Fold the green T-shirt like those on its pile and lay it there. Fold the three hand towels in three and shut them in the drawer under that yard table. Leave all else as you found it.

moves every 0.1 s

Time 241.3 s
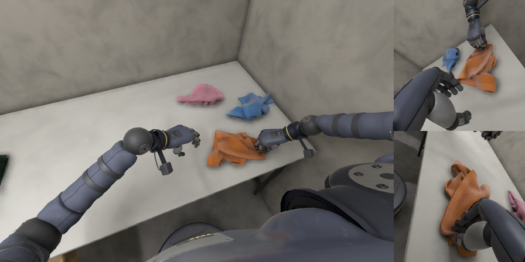C555 R572666340496600501401496512000t514536625i522552626m504551626r488547621l472549609e625561295 L493637327517598512421521443041t515482624i521425625m504425625r487424622l473422609e410614255 E480555

hold
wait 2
R498503500
hold
hold
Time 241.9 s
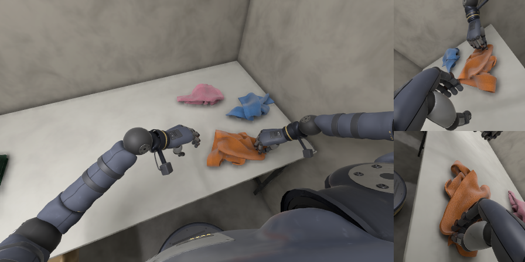C555 R571666340496600501401496512000t514536625i522552626m504551626r488547621l472549609e625561295 L493637327517598512421521443041t515482624i521425625m504425625r487424622l473422609e410614255 E480555

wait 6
R499502499
hold
R499503500
hold
hold
R497496500 L495498499501499499500
R496488501 L488495497501499498500
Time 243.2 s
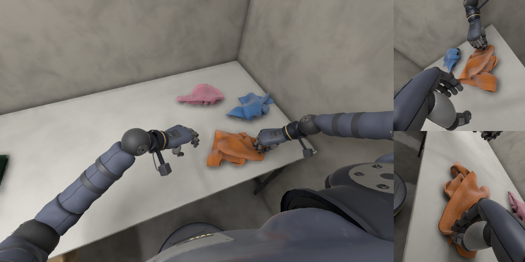C555 R570665340495600500401495511000t514536625i522552626m504551626r488547621l472549609e625561294 L492637326517598513421522442041t515482624i521425625m504425625r487424622l473422609e409614254 E480555

R494479502500501501500t505534484 L480492494502499497500
R492471502 L475489492503499496500
R491466503500501501500 L471488490504499495500
R490463504500501502500 L469487490504499495500
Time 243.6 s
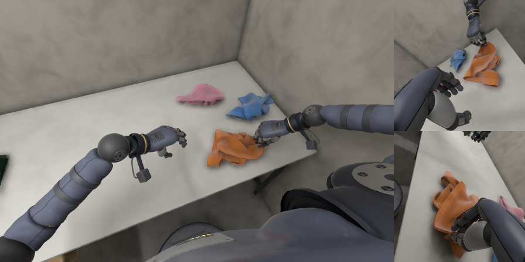C555 R567652341494600501401494513000t514537625i522552626m504551626r488547621l472549609e627556291 L481632323523595518424530442041t515482624i521425625m504425625r487424622l473422609e400612246 E480555

R488463504500501502500 L469488491504498495500
R487463505500501501500 L470488492504498494500
R486463504500501501500 L472489492504499494500
R485464505500502502500 L473490492504499495500
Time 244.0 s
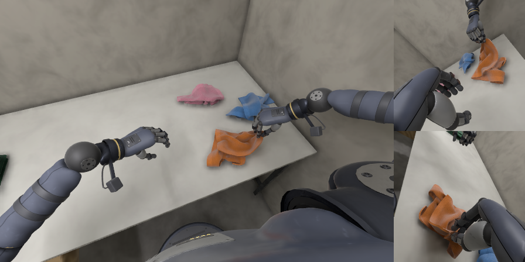C555 R561635343492600501401492515000t514537625i522552626m504551626r488547621l472549609e629551287 L468626319531592525428540443041t515482624i521425625m504425625r487424622l473422609e389607234 E480555

R484465505500502503500 L474491493503499495500
R483465506500502503500 L476491495503499496500
R482466506501502503500 L478492495503499496500
R481467506501502504500 L478493495503499497500
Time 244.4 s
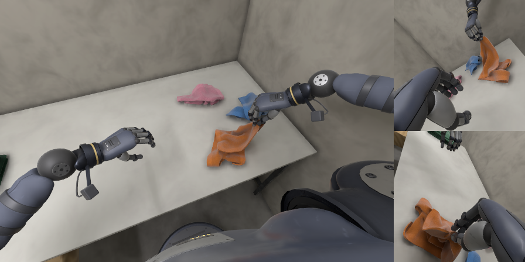C555 R553620346487599503402487518000t514537625i522552626m504551626r488547621l472549609e630549285 L457622317536588530432547444041t515482624i521425625m504425625r487424622l473422609e382601224 E480555

R480468506501502504500 L478493495502500497500e492491482
R479468506501502504500 L480493495502500496500e494492483
R478469507501502504500 L481494496503500497500
R477469507501501504500 L481495496503499497500
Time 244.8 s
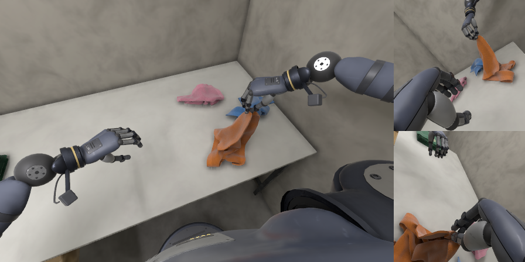C555 R543606349482598504404481520000t514537625i522552626m504551626r488547621l472549609e629549287 L449619315540585534435553446041t515482624i521425625m504425625r487424622l473422609e379597217 E480555

R476470507500502504500 L481495496502499497500
R476470506501502504500 L482495497502500497500
R475470506501502504500 L483495497503500497500
R475471506501502504500 L484495497503499496500
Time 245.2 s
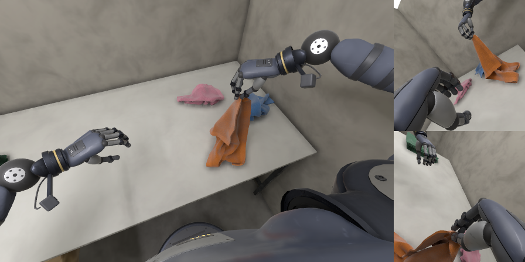C555 R532592351476597506406475523000t514537625i522552626m504551626r488547621l472549609e627552293 L441617313544581538438558447041t515482624i521425625m504425625r487424622l473422609e378595211 E480555

R475471506501502504500 L484495497502499496500
R474472506501502504500 L484495497502500497500
R473472506501502504500 L484496497503500497500
R473472505501502504500e487501521 L484496498503499497500
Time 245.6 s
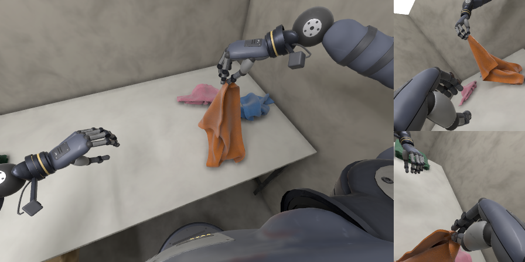C555 R520579354471595508408470525000t514537625i522552626m504551626r488547621l472549609e622554301 L434614312548577542442564449041t515482624i521425625m504425625r487424622l473422609e378595206 E480555

R474472504501502504500e488499519 L485496497503500497500
R473472503501502504500 L486496497503500497500
R473473502502503504500 L487496498502499497500
R472473502502503505500 L486496498502499497500
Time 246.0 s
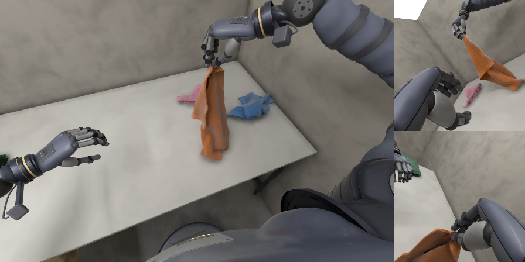C555 R508567355465593511411464528000t514537625i522552626m504551626r488547621l472549609e616554310 L428612311551573545445568452041t515482624i521425625m504425625r487424622l473422609e380596202 E480555

R472473501502502506500 L487496498502499498500
R471474501502502506500 L487496498502499498500e500498496
R471475500502503505500 L488496498502500498500
R470476500502503505500 L488497498501500498500
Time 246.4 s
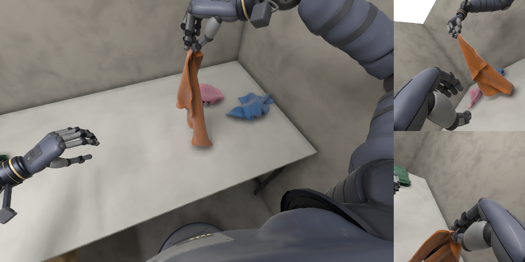C555 R495555356458590515416456530000t514537625i522552626m504551626r488547621l472549609e607552319 L422610310553570548448571453041t515482624i521425625m504425625r487424622l473422609e380596200 E480555

R470476500503503506500 L489497498501499498500
R470476499503503506500 L489497499502499498500
R469477498502502505500 L489497499502499498500
R469478498502502505500e475490516 L490498498502499497500
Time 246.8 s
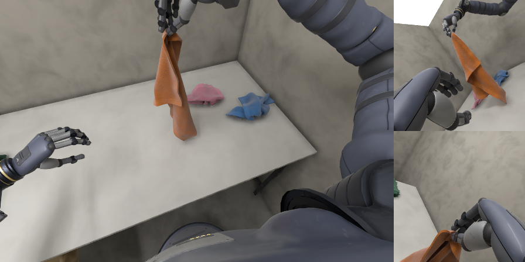C555 R481545355452586519421448532000t514537625i522552626m504552626r488547621l472549609e597550327 L417608310554567550451574454041t515482624i521425625m504425625r487424622l473422609e381597199 E480555

R471480498502503505500 L492498499
R475482498502502504500 L493498499501500498500
R480486498501501503500 L494498500502500499500
R486490499501501503500 L497499500501500499500
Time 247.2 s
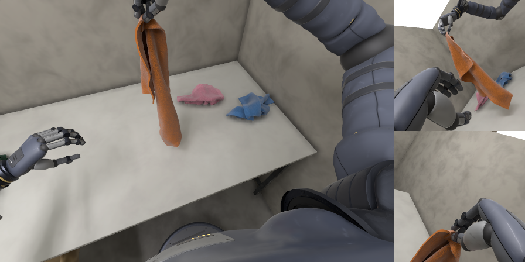C555 R470538355448582522424443533000t514537625i522552626m504552626r488547621l472549609e587547332 L414608309556564552453577456041t515482624i521425625m504425625r487424622l473422609e383599198 E480555

R493495499501501502500
hold
hold
L500500500
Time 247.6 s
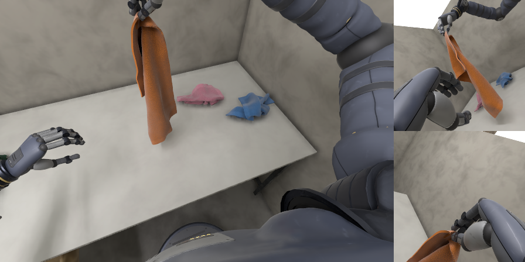C555 R469537355447582523425442533000t514537625i522552626m504552626r488547621l472549609e585546333 L414608309556564552453577456041t515482624i521425625m504425625r487424622l473422609e383599198 E480555

hold
hold
hold
hold
